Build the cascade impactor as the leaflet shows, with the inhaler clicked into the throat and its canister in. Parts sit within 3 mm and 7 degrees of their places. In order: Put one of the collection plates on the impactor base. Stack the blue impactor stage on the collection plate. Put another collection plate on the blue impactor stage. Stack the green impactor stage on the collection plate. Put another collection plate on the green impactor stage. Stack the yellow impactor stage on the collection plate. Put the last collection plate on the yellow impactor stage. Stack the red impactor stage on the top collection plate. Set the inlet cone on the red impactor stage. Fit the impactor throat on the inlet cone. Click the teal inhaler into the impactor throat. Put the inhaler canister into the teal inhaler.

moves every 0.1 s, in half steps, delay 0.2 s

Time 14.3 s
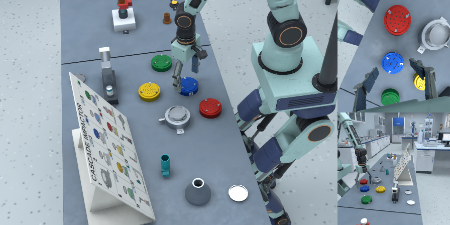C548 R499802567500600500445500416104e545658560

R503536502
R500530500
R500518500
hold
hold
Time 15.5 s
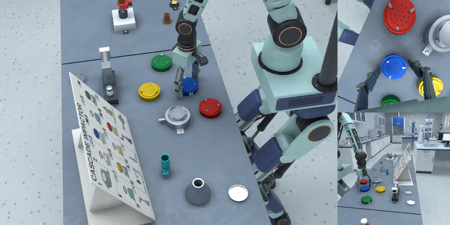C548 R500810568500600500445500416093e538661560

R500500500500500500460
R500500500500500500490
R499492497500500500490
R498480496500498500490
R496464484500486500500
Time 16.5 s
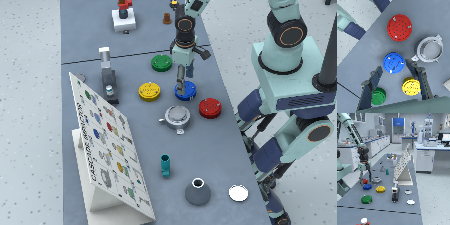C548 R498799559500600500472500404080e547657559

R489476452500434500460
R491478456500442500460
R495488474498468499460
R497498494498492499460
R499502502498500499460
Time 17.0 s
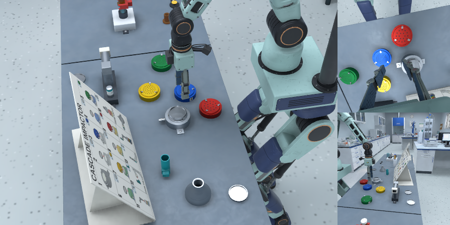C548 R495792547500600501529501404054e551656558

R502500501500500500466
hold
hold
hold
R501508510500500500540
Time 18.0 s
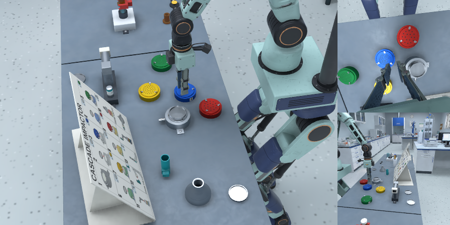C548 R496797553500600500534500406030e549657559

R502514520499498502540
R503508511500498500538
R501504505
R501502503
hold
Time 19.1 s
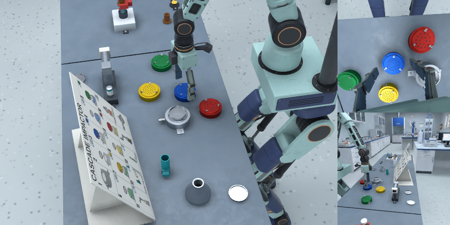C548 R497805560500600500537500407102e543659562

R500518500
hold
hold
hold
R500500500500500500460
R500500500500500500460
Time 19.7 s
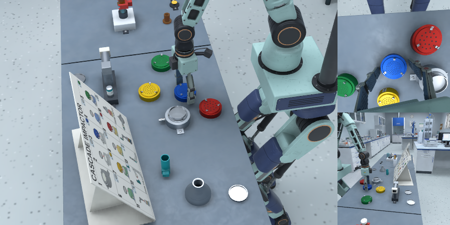C548 R497810560500600500537500407096e537661562

R500500500500500500460
R500500500500500500460
R500500500501500498490
R500500500501500498490
R500498500500500500490
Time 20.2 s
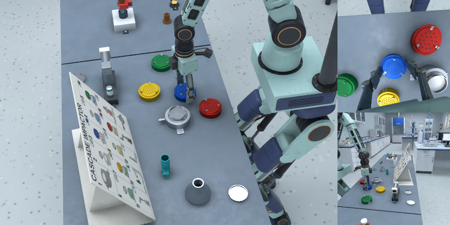C548 R497810560500600500537500407078e537661562

R501486498500498500500
R500470493500494500500
R493456477500476500500
R490448462500454500500
R489450452500440500500
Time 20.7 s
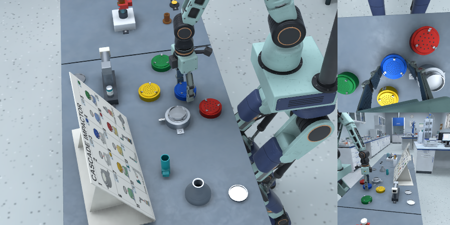C548 R498806559500600500539500408078e540660561

R492460451500436500500
R489468452500434500500
R490472450498434499500
R489472447498434499500
R489474447500436500500
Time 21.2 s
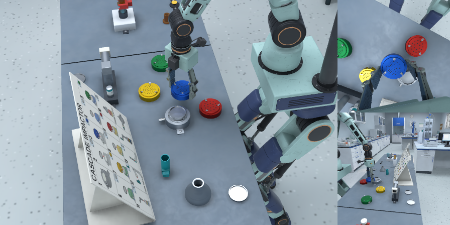C548 R495795547500600501581500441078e548657560

R485482435499442502500
R486494429498454499500
R491520453498474499500
R497538482
R501534498
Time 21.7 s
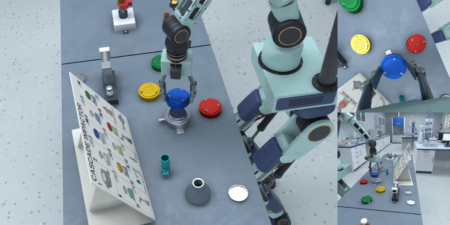C548 R491789531500600501600500493078e547657558

R500518500
R500508500
hold
R502502501
hold
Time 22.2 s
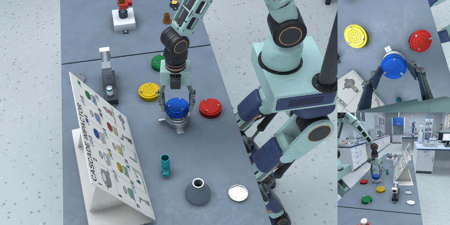C548 R491796529500600500600500497078e541660556

R500500500
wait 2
R500510500
R502518501
R502522501
R500520500
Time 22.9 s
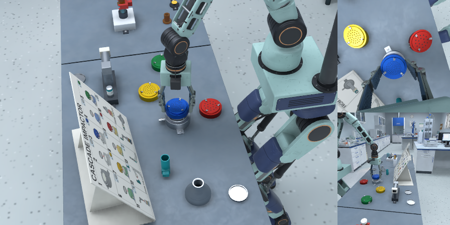C548 R491797529500600500600500497078e540660556

R500518500
R500514500
R501506498
hold
hold
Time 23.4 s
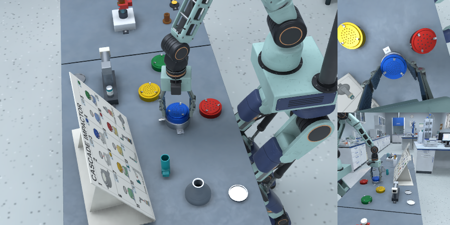C548 R491803529500600500600500497078e536662555

R500504500500498500515
hold
hold
hold
R500490500
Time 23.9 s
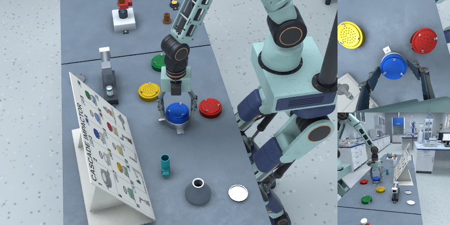C548 R491803529500600500600500498093e536663555

R500474500
R486454504500502500500
R462436510500506500500
R433438516500512500500
R411456522500518500500
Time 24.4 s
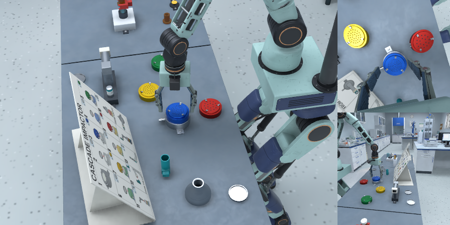C548 R489796529500600500600500497093e539661556

R399478527501524498500
R393490528500530500500
R393496528502532501500
R391498529502534501500
R392498527501534503500
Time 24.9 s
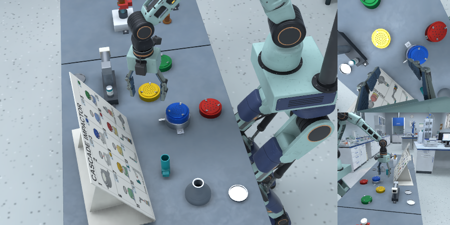C548 R464787536501600500597499475093e532665559

R392498527501532503500
R394496526501532503500
R392498527501532503500
R394502526501530503500
R393510528501530503500
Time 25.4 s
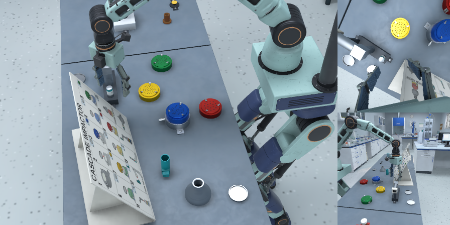C548 R434786544501600500585499447093e514679558

R400532525501526503500
R416560521501518503500
R441576514501510503500
R470574508
R489556503500502504500
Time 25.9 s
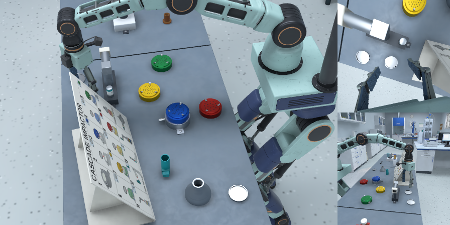C548 R409795550502600500570499429093e495708557

R496534500
R497518501
R500508500
R500504500
hold
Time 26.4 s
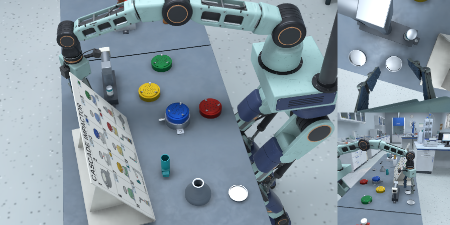C548 R406806551500600500569500428093e492718557

R500502500
hold
hold
hold
R503504502500500500481
R505510503
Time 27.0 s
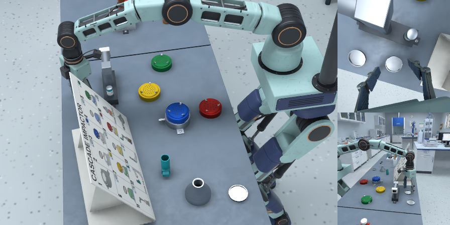C548 R406806551500600500569500428093e492718557

R503514502
R502514501
hold
hold
hold
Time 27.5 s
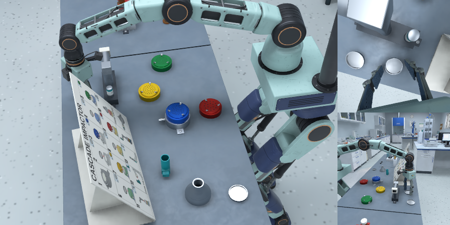C548 R407809551500600500569500428074e492717558

R500500500500500500460
R500500500500500500460
R500500500500500500460
R500500500500500500460
R500500500498500499490
R500500500500500500490
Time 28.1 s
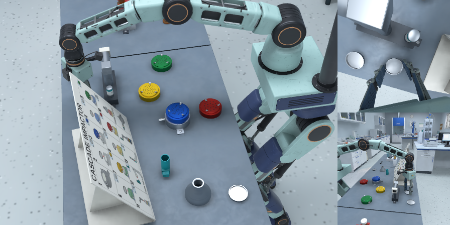C548 R407809552500600500569500428057e492717558

R500492500500500500490
R501476498
R509450496500498500500
R526422492500496500500
R549414487500492500500
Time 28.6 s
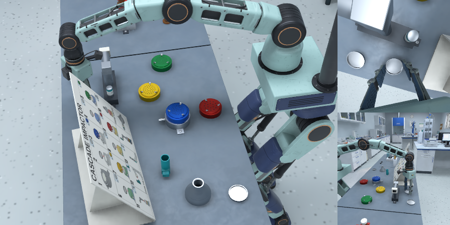C548 R408806551500600500569500428056e493713558

R573426482501488498500
R589446478499486497500
R598462474499484497500
R603474474499482497500
R606478474501482498500
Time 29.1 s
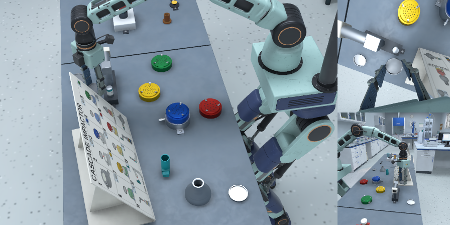C548 R425787547499600500576501435056e509684558

R606480474501482498500
R607478472499480497500
R606480474500480496500
R606480474499482497500
R607482472499484497500
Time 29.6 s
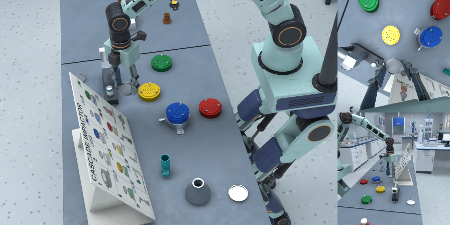C548 R451782540499600500586501448056e526669558

R607484472499484497500
R604496473501486498500
R601516473501490498500
R579540479499494497500
R544560489
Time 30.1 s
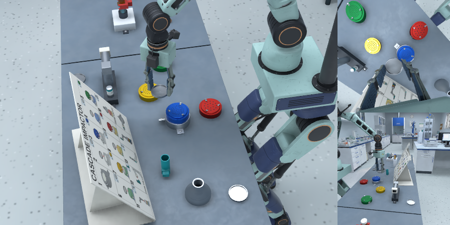C548 R480778533499600500592501462056e547657558

R514558496
R503540499
R501518498500500500500
R500508500
R500504500
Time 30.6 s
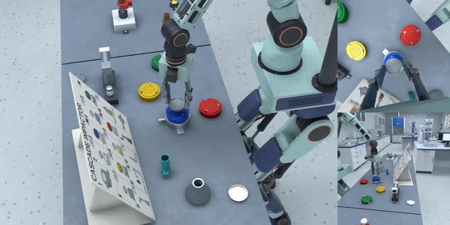C548 R491791530500600500593500464056e546658556

R500502500
hold
hold
hold
R500510500
R500518500
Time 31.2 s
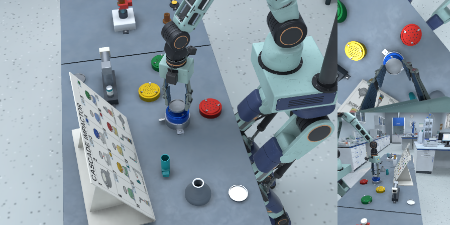C548 R491792530500600500593500464056e545658556

R500520500
R498516499
hold
hold
R500504500500500500540
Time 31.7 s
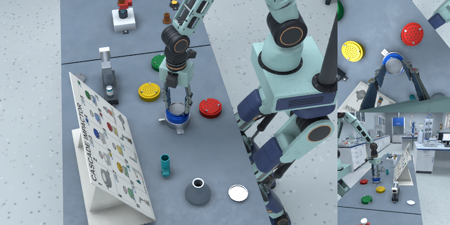C548 R491796529500600500593500464056e542659555

R500504500500500500540
R500502500500500500540
R500498500500500500537
hold
R500500500
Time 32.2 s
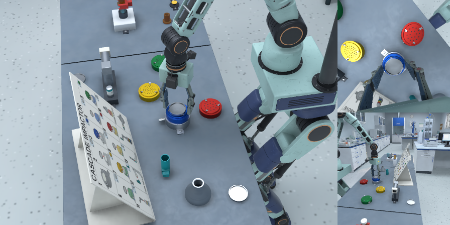C548 R491796529500600500593500464080e542660555

R499498502
R499486506
R496472514
R490470545
R481474577
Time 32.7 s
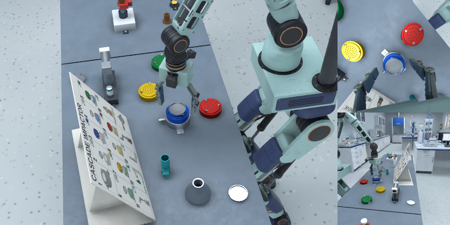C548 R491794530500600500593500464105e544659556

R476486597
R474496603
R473504605500498500500
R474504603
R474504603
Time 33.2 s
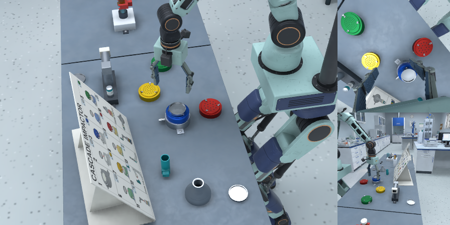C548 R486790550500600500594500465104e546657563

R474506603503498499500
R474508603
R474510603
R474516603
R477526595
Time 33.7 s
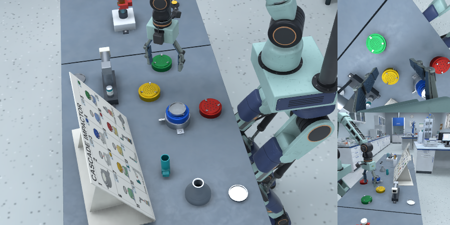C548 R479791578501600499594499466104e541660572

R485536565
R491542534
R496534511
R499520502
R501510498
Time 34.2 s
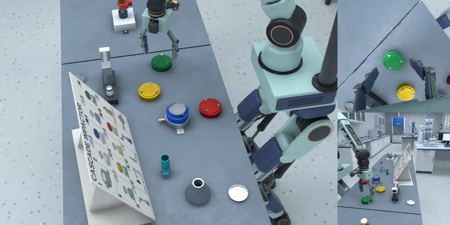C548 R475799599501600500594499466105e533667582

hold
R500502500
R500502500
hold
hold
